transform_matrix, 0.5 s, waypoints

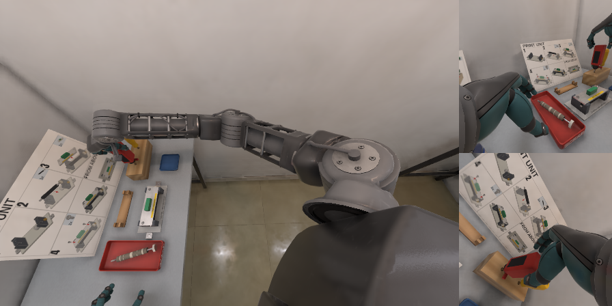R 718 -149 1041, 19 -28 -94, 82 57 0, 63, tips 15 8 125, 21 86 125, 4 86 126, -13 86 121. L 410 188 962, 32 -44 -84, -94 -27 -22, 72, tips 15 -3 124, 21 -90 125, 4 -90 125, -13 -91 121. Camera 189 -58 1591, 21 -43 -88, -90 -44 0
right matrix: -0.533 0.825 0.190 0.718 0.776 0.565 -0.280 -0.149 -0.338 -0.002 -0.941 1.041; gripper: 0.063; thumb: 0.015 0.008 0.125; index: 0.021 0.086 0.125; middle: 0.004 0.086 0.126; ring: -0.013 0.086 0.121
left matrix: 0.129 -0.938 0.322 0.410 -0.855 -0.270 -0.443 0.188 0.503 -0.218 -0.837 0.962; gripper: 0.072; thumb: 0.015 -0.003 0.124; index: 0.021 -0.090 0.125; middle: 0.004 -0.090 0.125; ring: -0.013 -0.091 0.121

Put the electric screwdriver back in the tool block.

right matrix: -0.533 0.825 0.188 0.664 0.776 0.565 -0.281 -0.144 -0.337 -0.004 -0.941 1.111; middle: 0.004 0.086 0.125
left matrix: 0.130 -0.938 0.322 0.410 -0.855 -0.271 -0.443 0.188 0.503 -0.218 -0.837 0.962; gripper: 0.073
